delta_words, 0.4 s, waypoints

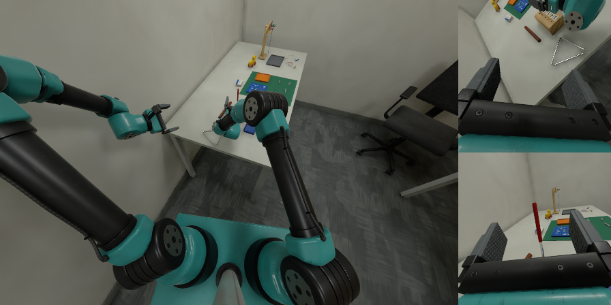R 43 572 740, 15 -39 91, 99 0 -16, 94. L -267 495 518, 65 38 66, 33 64 -69, 94. Camera 748, 0 83 55, 100 0 0

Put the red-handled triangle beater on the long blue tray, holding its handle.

R right 3 up 4 away 17 tipnear 1 close 42 L right 0
